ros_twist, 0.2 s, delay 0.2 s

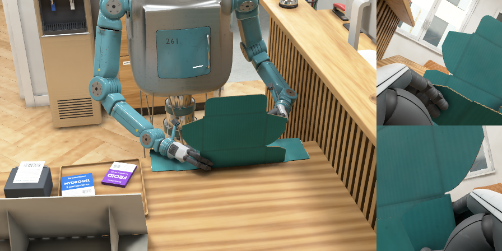R 504 14 817, 27 87 -41, 91 -9 40, 30, tips 20 30 123, 21 75 126, 4 73 126. L 351 248 838, 39 -89 -24, -91 -33 -23, 26, tips 15 -26 124, 21 -67 126, 4 -67 125. Base. Camera 2038 -297 1913, -84 14 -52, 17 99 -1

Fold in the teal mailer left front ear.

right_twist: {linear: {x: 0.000, y: 0.000, z: 0.000}, angular: {x: 0.00, y: 0.00, z: 0.00}}
right_gripper: {position: 0.035}
right_thumb: {thumb_x: 0.000, thumb_y: 0.000, thumb_z: 0.000}
right_index: {index_x: 0.000, index_y: 0.000, index_z: 0.000}
right_middle: {middle_x: 0.000, middle_y: 0.000, middle_z: 0.000}
left_twist: {linear: {x: 0.029, y: -0.015, z: 0.001}, angular: {x: 0.00, y: 0.00, z: 0.00}}
left_gripper: {position: 0.039}
left_thumb: {thumb_x: 0.000, thumb_y: 0.012, thumb_z: 0.000}
left_index: {index_x: 0.000, index_y: -0.020, index_z: -0.003}
left_middle: {middle_x: 0.004, middle_y: -0.017, middle_z: 0.000}
cmd_vel: {linear: {x: 0.000, y: 0.000}, angular: {z: 0.00}}
